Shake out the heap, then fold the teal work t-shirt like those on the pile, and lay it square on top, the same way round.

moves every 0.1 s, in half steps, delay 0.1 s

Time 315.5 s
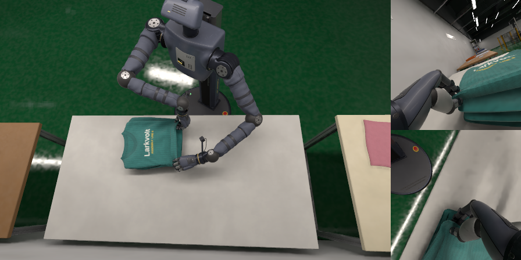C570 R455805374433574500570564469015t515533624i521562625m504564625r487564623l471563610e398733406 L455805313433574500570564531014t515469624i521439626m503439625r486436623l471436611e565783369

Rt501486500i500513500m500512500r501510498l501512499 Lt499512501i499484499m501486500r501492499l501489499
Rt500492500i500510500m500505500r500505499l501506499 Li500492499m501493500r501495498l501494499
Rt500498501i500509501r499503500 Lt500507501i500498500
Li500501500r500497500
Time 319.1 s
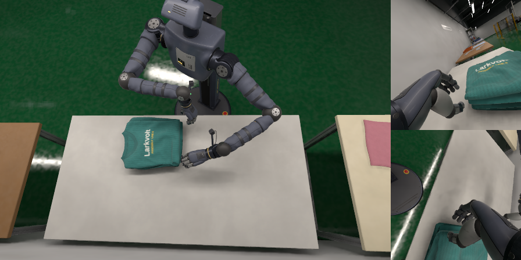C570 R466782380456590501581540457032t515523624i521571626m504570625r487571622l473572609e393736409 L473784316451587501582546534033t515477624i521430625m504429625r487429622l472427610e583754366

R460442526492518477500 L502444513504494481500e502454485
R457450524492520477500 L501448510504492481500e498466487
R453460522492520477500 L501450507504492481500
R450474520494520483500e441528552 L501456507503494483500
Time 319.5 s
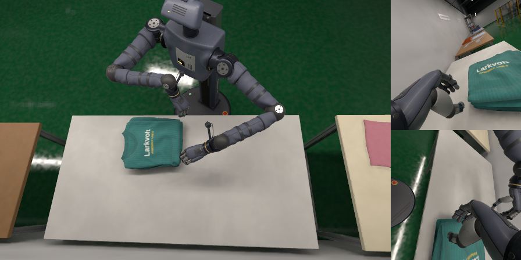C570 R459773384470596500580525445032t515523624i521571626m504570625r487571622l473572609e378735419 L473774318463593500585534540033t515477624i521430625m504429625r487429622l472427610e582748363

R446480515496522486500e455528548 L500458504502496488500
R444486514499522490500 L497462505501496489500
R441486515498522492500 L497462505500496491500
R437486518497522494500 L497460505500498491500
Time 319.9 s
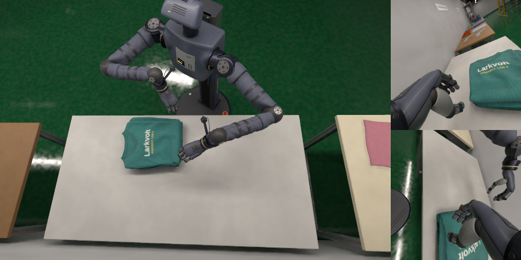C570 R447769387479598501571516432032t515523624i521571626m504570625r487571622l473572609e367739431 L474765319471596500586526543033t515477624i521430625m504429625r487429622l472427610e579747360

R432488519497522494500 L496462507500498491500
R427490519498522492500 L494464506500496491500
R426490518498520492500 L494466506500496491500
R423490519499520493500 L494466503500498491500
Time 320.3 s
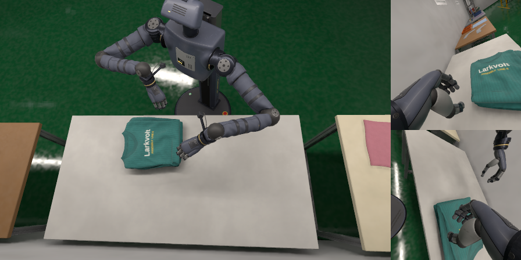C570 R431767391486599502560510421032t515523624i521571626m504570625r487571622l473572609e357741447 L473757320477597500587520545033t515477624i521430625m504429625r487429622l472427610e574746356

R419492518498522495500 L494468503500498491500
R416492519497522494500 L493470505500496491500
R411494519498522492500 L493472505500496491500
R408494521498522492500 L490472506500498491500
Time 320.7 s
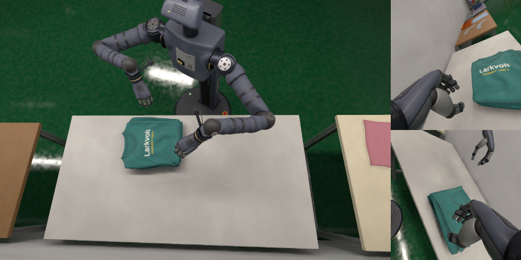C570 R410765396492600502544505411032t515523624i521571626m504570625r487571622l473572609e350741468 L471750321485599500587514547033t515477624i521430625m504429625r487429622l472427610e568746351

R404496520498522492500 L488474505500498491500
R401496520498522492500 L487478502500496491500
R401498520497522494500 L487480502500496491500
R418498516498518495500 L491484504501498494500
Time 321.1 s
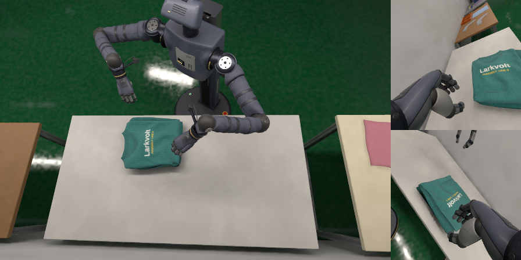C570 R392764400498600501531501405032t515523624i521571626m504570625r487571622l473572609e349740490 L469746322490600500587508549033t515477624i521430625m504429625r487429622l472427610e560744347

R440500512499512497500 L495490502500498496500
R469500506498506499500 L498496499
L501498498501500498500
L500500500
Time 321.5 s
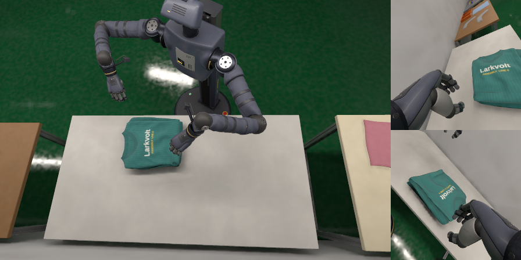C570 R383764401500600500525500403032t515523624i521571626m504570625r487571622l473572609e350739496 L468744322493600500586506550033t515477624i521430625m504429625r487429622l472427610e558743346

hold
R500500500
hold
hold
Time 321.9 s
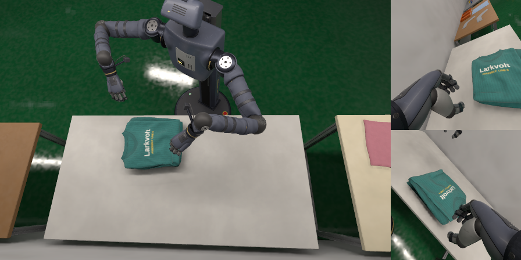C570 R383764401500600500526500403032t515523624i521571626m504570625r487571622l473572609e350740496 L468744322493600501586506550033t515477624i521430625m504429625r487429622l472427610e558743345

hold
hold
hold
hold
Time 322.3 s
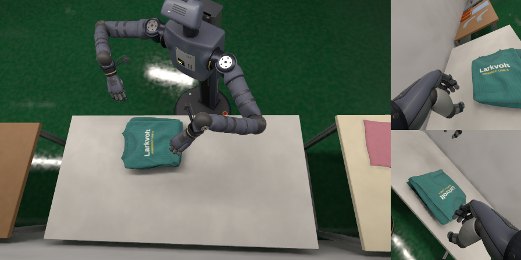C570 R384764401500600500526500403032t515523624i521571626m504570625r487571622l473572609e350740496 L468744322493600501586506550033t515477624i521430625m504429625r487429622l472427610e558743345

done
